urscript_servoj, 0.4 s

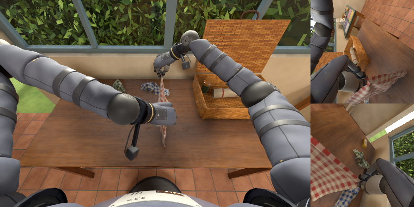R joints 74 22 -64 71 88 -69 -52, 640 -31 285, 24 0 -97, 0 100 0, 0, tips 16 44 124, 23 53 126, 5 48 125, -12 47 121, -27 49 109. L joints 103 28 -106 139 47 -51 31, 357 -31 287, 44 0 -90, 1 100 0, 0, tips 13 -41 124, 21 -49 125, 4 -48 126, -12 -47 122, -27 -49 109. Torso joints 789. Base. Head 0 52. Camera 126 0 694, 62 0 -79, 0 -100 0
servoj([1.2937, 0.3768, -1.1099, 1.2379, 1.5294, -1.2088, -0.9145]) # right
rq_move(255) # right
set_thumb([0.016, 0.044, 0.124]) # right
set_index([0.023, 0.053, 0.126]) # right
set_middle([0.005, 0.048, 0.125]) # right
set_ring([-0.012, 0.047, 0.121]) # right
set_little([-0.027, 0.049, 0.109]) # right
servoj([1.7929, 0.4858, -1.8578, 2.4228, 0.8169, -0.8949, 0.5363]) # left
rq_move(255) # left
set_thumb([0.013, -0.041, 0.124]) # left
set_index([0.021, -0.049, 0.125]) # left
set_middle([0.004, -0.048, 0.126]) # left
set_ring([-0.012, -0.047, 0.122]) # left
set_little([-0.027, -0.049, 0.109]) # left
set_torso([0.789])
set_base([0.000, 0.000, 0.0000])
set_head([0.0011, 0.9070])

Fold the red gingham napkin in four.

servoj([1.2549, 0.3094, -1.1355, 1.2200, 1.4653, -1.1365, -0.8839]) # right
set_thumb([0.017, 0.060, 0.117]) # right
set_index([0.020, 0.039, 0.121]) # right
set_middle([0.005, 0.042, 0.123]) # right
set_little([-0.028, 0.050, 0.109]) # right
servoj([1.8039, 0.6180, -1.9442, 2.3840, 1.0207, -0.7159, 0.3520]) # left
rq_move(254) # left
set_thumb([0.017, -0.061, 0.117]) # left
set_index([0.020, -0.039, 0.121]) # left
set_middle([0.005, -0.042, 0.123]) # left
set_base([0.000, 0.000, -0.0002])
